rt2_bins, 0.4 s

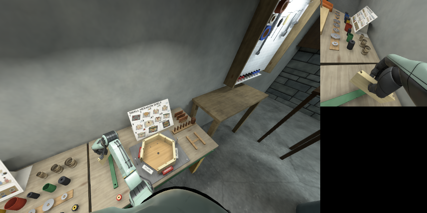R 227 578 150, 0 1 -100, -22 98 1, 12, tips 19 41 148, 30 72 150, 7 72 150, -13 51 68. Base. Head 28 42. Camera 104 39 938, 66 34 -67, 46 -89 0

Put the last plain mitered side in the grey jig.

0 146 73 152 127 129 43 254 128 128 128 128 128 128 128 128 128 128 128 128 128 128 128 128 128
